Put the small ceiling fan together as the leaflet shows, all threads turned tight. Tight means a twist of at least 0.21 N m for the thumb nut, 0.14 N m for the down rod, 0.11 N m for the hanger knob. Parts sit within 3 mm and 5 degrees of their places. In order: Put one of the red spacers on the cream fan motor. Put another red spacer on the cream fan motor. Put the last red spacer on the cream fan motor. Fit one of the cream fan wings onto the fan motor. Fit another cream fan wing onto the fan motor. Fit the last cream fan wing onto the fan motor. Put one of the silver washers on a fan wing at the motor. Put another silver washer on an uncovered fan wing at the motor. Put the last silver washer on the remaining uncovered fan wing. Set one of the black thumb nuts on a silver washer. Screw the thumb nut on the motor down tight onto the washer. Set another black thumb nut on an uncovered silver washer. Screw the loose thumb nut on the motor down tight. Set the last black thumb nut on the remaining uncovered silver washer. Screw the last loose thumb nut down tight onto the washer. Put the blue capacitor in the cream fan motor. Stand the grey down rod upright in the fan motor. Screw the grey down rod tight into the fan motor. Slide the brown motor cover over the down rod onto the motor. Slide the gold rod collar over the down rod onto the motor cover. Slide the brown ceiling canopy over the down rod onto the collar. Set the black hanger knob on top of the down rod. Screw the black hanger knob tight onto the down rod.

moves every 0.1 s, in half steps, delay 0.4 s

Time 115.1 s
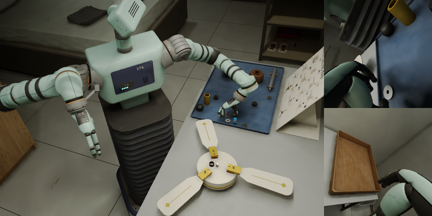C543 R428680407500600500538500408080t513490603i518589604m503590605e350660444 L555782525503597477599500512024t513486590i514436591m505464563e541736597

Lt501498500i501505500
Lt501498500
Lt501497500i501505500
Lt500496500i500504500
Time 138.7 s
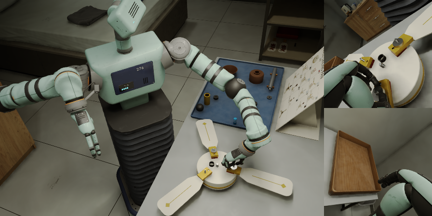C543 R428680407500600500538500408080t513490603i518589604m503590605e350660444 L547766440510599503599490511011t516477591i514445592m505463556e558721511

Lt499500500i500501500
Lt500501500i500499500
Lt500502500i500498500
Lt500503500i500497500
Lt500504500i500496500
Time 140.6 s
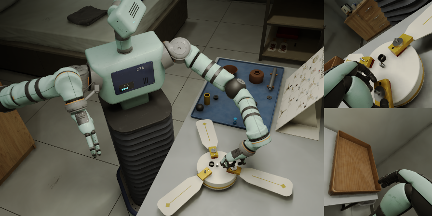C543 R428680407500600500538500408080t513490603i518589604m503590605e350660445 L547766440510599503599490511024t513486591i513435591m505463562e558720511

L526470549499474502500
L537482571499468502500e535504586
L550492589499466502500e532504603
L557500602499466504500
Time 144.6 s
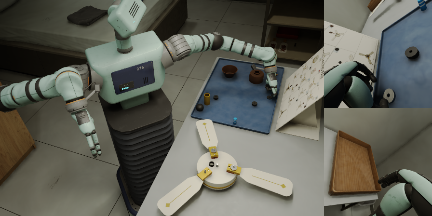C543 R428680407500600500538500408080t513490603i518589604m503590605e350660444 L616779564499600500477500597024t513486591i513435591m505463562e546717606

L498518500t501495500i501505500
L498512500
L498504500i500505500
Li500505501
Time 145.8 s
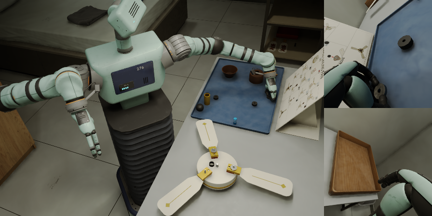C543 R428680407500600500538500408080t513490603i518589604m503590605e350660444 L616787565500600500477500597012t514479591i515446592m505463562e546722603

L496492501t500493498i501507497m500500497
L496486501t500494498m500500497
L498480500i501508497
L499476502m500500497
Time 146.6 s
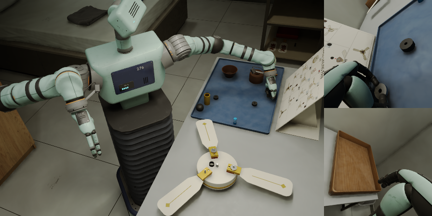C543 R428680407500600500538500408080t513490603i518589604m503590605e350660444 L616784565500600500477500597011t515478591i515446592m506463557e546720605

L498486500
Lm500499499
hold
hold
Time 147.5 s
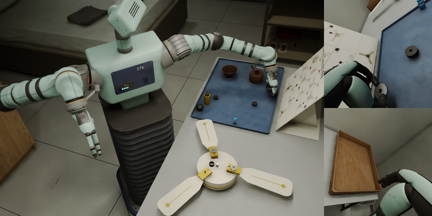C543 R429680407500600500538500408080t513490603i518589604m503590605e350660444 L616778564500600500479500598011t515478591i515446592m506462553e546716606

L439466399500538502500
L432468395500540502500
L429472391502540501500
L427476392502538501500
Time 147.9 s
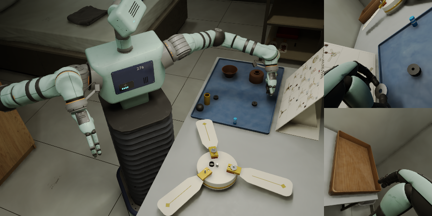C543 R428680407500600500538500408080t513490603i518589604m503590605e350660444 L609769552500600502501498600011t515478591i515446592m506462553e549710606

L426480394502538501500
L424482395502538501500
L424482395500536502500
L422484395500536502500
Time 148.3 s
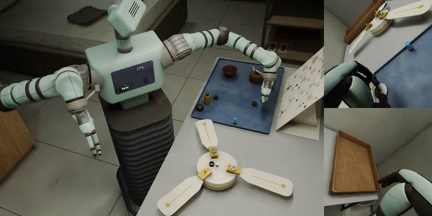C543 R428680407500600500538500408080t513490603i518589604m503590605e350660444 L594764528500600504530496595011t515478591i515446592m506462553e556707599

L420484396502536500500
L420484397502536500500
L419486398500536500500
L417488398500536500500
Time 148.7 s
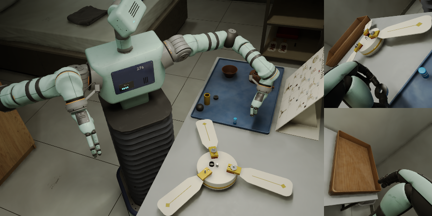C543 R428680407500600500538500408080t513490603i518589604m503590605e350660444 L578761505501600506555494583011t515478591i515446592m506462553e566705583

L415488399502536500500
L413488399501536498500
L413490401500536498500
L412492404500536498500
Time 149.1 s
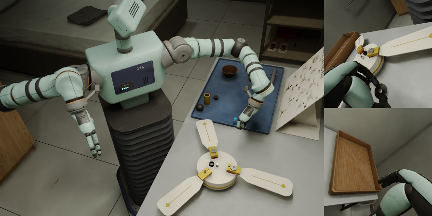C543 R428680407500600500538500408080t513490603i518589604m503590605e350660444 L561759483503600508576492565011t515478591i515446592m506462553e571710561

L411494408500536498500
L414496413500536498500e448518377
L418500421500534498500t499494497m500500499
L429508434500530498500
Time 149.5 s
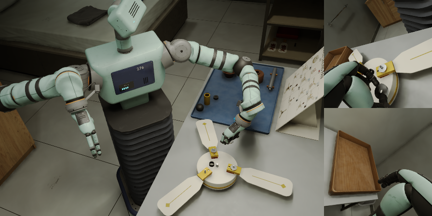C543 R428680407500600500538500408080t513490603i518589604m503590605e350660444 L543757461507599509591490541011t515478591i515446592m506462553e568717532

L445512449500524498500
L464518467500518498500
L480520484498514499500
L493512497
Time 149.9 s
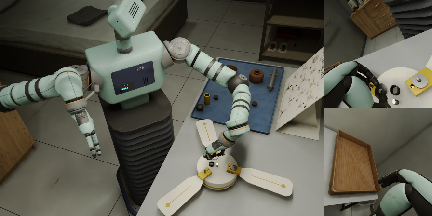C543 R428680407500600500538500408080t513490603i518589604m503590605e350660445 L524758442511599508598488515011t515478591i515446592m506462553e556719507

hold
hold
hold
hold
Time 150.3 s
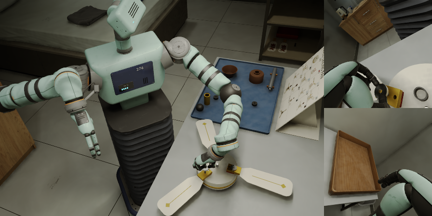C543 R428680407500600500538500408080t513490603i518589604m503590605e350660445 L517762435513599506599487502011t514478591i515446592m506462552e550720501

hold
hold
L503498503
hold
hold
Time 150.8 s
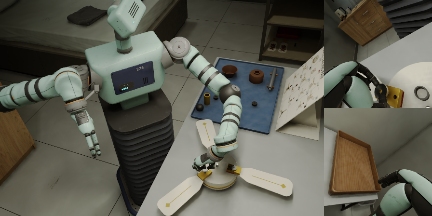C543 R428680407500600500538500408080t513490603i518589604m503590605e350660445 L517762435513599506599487502011t514478591i515446592m506462552e550720501

hold
L500498502503500503500
L500498502505500505500
L500498502503500503500
L499500502
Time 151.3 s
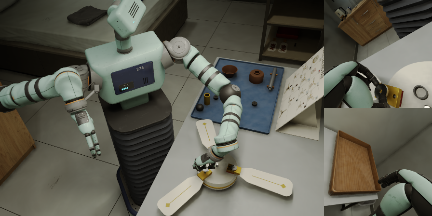C543 R428680407500600500538500408080t513490603i518589604m503590605e350660445 L518763435513599506599487502011t514478591i515446592m506462552e550721501

L498500500
L498500500
L498500500
L499502502
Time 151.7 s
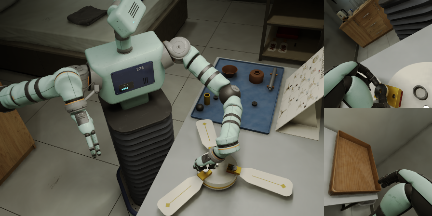C543 R428680407500600500538500408080t513490603i518589604m503590605e350660445 L518763435510599508599489502011t514478591i515446592m506462552e550721500

hold
L500502502
L500502502
L500502502
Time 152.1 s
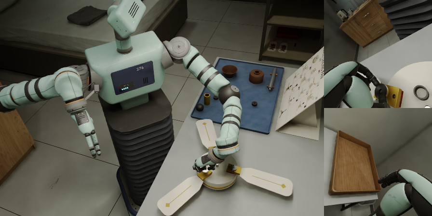C543 R428680407500600500538500408080t513490603i518589604m503590605e350660445 L517764435510599508599489502011t514478591i515446592m506462552e549721500

hold
hold
hold
L499502502
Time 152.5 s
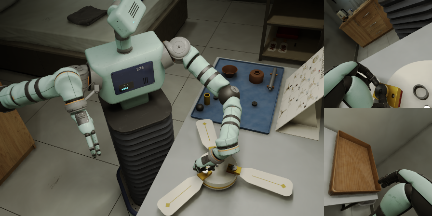C543 R428680407500600500538500408080t513490603i518589604m503590605e350660445 L517765435510599508599489502011t514478591i515446592m506462552e549721500

L499506502
L500506502
L500504502
hold
hold
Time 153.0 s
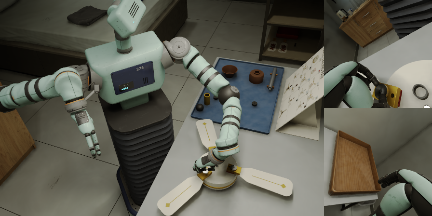C543 R428680407500600500538500408080t513490603i518589604m503590605e350660445 L517766435510599508599489502011t514478591i515446592m506462552e549722500

hold
Lt500497498i501504498
Lt500500499i500501500
Lt500501500i500499500
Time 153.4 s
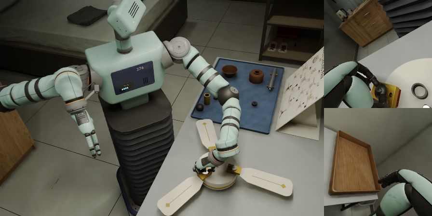C543 R428680407500600500538500408080t513490603i518589604m503590605e350660445 L517767435510599508599489502011t514478591i515446592m506462552e548722500

Lt500502500i500498500
Lt500503500i500497500
Lt499505500i499494500m500501502
Lt499508500i499490499m500501505
Lt500505500i499492499
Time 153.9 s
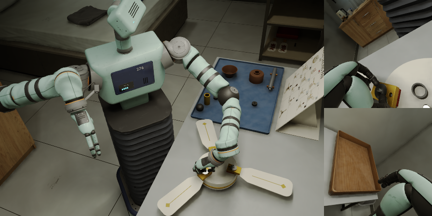C543 R428680407500600500538500408080t513490603i518589604m503590605e350660445 L517767435510599508599489502012t514479591i515445592m506462552e548722500

Lt500502499m500500505
Lm500500505
Lm500500505
hold
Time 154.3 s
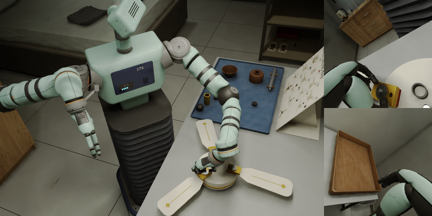C543 R428680407500600500538500408080t513490603i518589604m503590605e350660445 L517767435510599508599489502023t513486591i514436592m506464556e548722500

hold
hold
L501492504
L501484504
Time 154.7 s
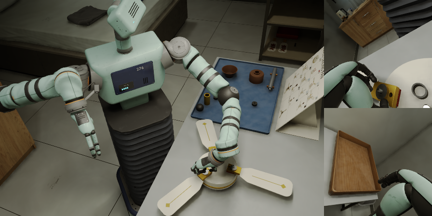C543 R428680407500600500538500408080t513490603i518589604m503590605e350660445 L517767435510599508599489502024t513486590i513435592m506464562e548722500

L500472502
L499456502
L499456502
hold
hold
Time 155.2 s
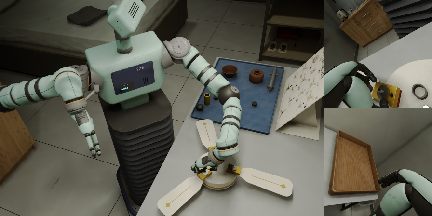C543 R428680407500600500538500408080t513490603i518589604m503590605e350660445 L518764435510599508599489502024t513486590i513435592m506464562e549721500

hold
Lt500500501i500500502m500500501
Lt501504507i500494508m499499510
Lt502512513i501485513m498492527
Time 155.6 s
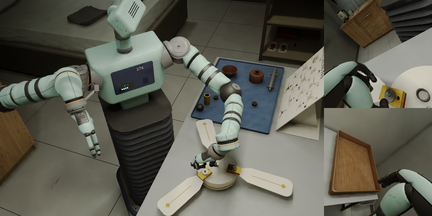C543 R428680407500600500538500408080t513490603i518589604m503590605e350660445 L517759435510599508599489502024t513486590i513435592m506464562e551718500

Lt500520512i502481510m498468539
Lt501520506i504486505m499450532
Lt499513501m500455516
Lt499505500i503496500m500477503
Lt498503499m500489499
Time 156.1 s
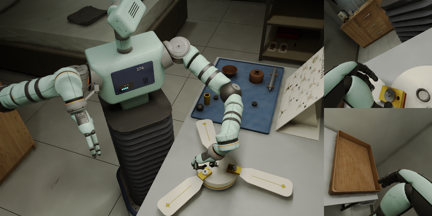C543 R428680407500600500538500408080t513490603i518589604m503590605e350660445 L517759435510599508599489502046t515497602i514420604m504456589e551718500

Lm500496500
Lt499501500i500499500e493506497
L499496502m500499500e485520495
Le476532495
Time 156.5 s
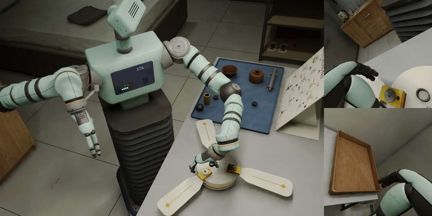C543 R428680407500600500538500408080t513490603i518589604m503590605e350660445 L517759435510599508599489502080t513510604i518412604m503414605e551718500

Le472536494
Le476526495
hold
hold
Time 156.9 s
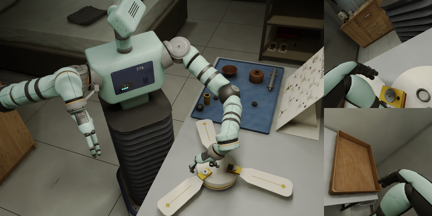C543 R428680407500600500538500408080t513490603i518589604m503590605e350660445 L517759435510599508599490502080t512510603i518412605m503411605e548722500

L503494505t500498500i500501500m500501500
L510482516500492500500t500493501i500506501m500507500
L519472530499482502500t500488501i500511500m500512500
L533474552499476502500t500485501i500509500m500512500
